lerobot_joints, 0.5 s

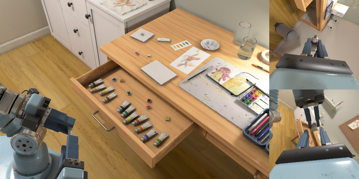R joints -28 20 -6 87 70 90 21, 383 87 977, -46 89 -6, 42 28 87, 38. L joints 20 -42 47 115 -25 51 -39, 347 142 977, 86 18 -48, 42 29 86, 23. Torso joints 252. Camera 666 -177 1548, -23 65 -72, 94 33 -1
{"right_j1.pos": -28.5, "right_j2.pos": 20.0, "right_j3.pos": -5.8, "right_j4.pos": 87.4, "right_j5.pos": 69.7, "right_j6.pos": 90.3, "right_j7.pos": 20.8, "right_grip.pos": 41, "left_j1.pos": 19.5, "left_j2.pos": -41.6, "left_j3.pos": 46.8, "left_j4.pos": 114.9, "left_j5.pos": -25.0, "left_j6.pos": 50.8, "left_j7.pos": -39.0, "left_grip.pos": 24, "t1.pos": 251.6}

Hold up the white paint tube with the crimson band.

{"right_j1.pos": -30.9, "right_j2.pos": 20.6, "right_j3.pos": -4.5, "right_j4.pos": 88.0, "right_j5.pos": 69.7, "right_j6.pos": 86.9, "right_j7.pos": 20.8, "right_grip.pos": 41, "left_j1.pos": 19.5, "left_j2.pos": -41.6, "left_j3.pos": 46.7, "left_j4.pos": 114.9, "left_j5.pos": -25.1, "left_j6.pos": 50.7, "left_j7.pos": -39.0, "left_grip.pos": 23, "t1.pos": 251.6}
